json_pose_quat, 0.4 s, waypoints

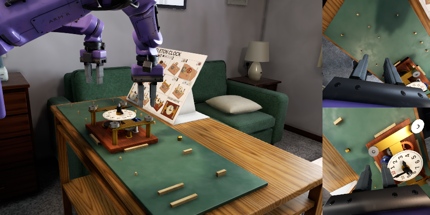R 531 -77 928, 0 0 -100, -95 33 0, 27. L 469 242 947, 0 0 -100, 58 -82 0, 40. Base. Camera 109 -820 1179, 52 80 -30, 84 -54 3
{"right": {"position": [0.531, -0.077, 0.928], "rotation": [0.002, 0.580, -0.814, -0.002], "gripper": 0.027}, "left": {"position": [0.469, 0.242, 0.947], "rotation": [0.002, 0.953, 0.303, -0.001], "gripper": 0.040}, "base": [0.000, 0.000, 0.000]}

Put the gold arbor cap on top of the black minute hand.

{"right": {"position": [0.608, -0.144, 0.859], "rotation": [-0.001, 0.605, -0.796, 0.001]}}
